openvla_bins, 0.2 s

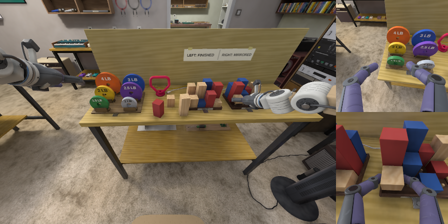R 384 -70 634, -2 -14 99, 100 -2 1, 36, tips 0 -26 146, 0 26 146. L -352 -101 418, -14 -8 99, 98 -12 13, 60, tips 0 39 146, 0 -37 147. Base. Head 0 41. Camera 422, 0 -75 -66

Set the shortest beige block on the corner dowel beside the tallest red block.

128 135 134 128 128 128 42 128 128 128 128 128 128 128 128 128 128 128 128 121 128 128 128 128 128 128 128 128 128 128 128
